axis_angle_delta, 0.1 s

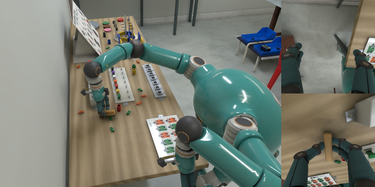R 601 -111 836, -12 4 -99, -29 -96 0, 14, tips 0 -16 146, 12 15 147, -12 15 146. L 388 361 915, -1 0 -100, 0 -100 0, 126, tips 0 75 145, 12 -74 147, -12 -74 147. Base. Camera 608 800 1640, -16 -77 -61, -98 20 0

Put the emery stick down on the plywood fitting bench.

right position: 0.0 0.0 0.5; rotation: -0.90 -0.30 0.32 0.2; gripper: 0.0; thumb: 0.0 2.4 -1.1; index: 0.0 -2.2 -1.0; middle: 0.0 -1.9 -0.8
left position: 0.0 0.0 0.0
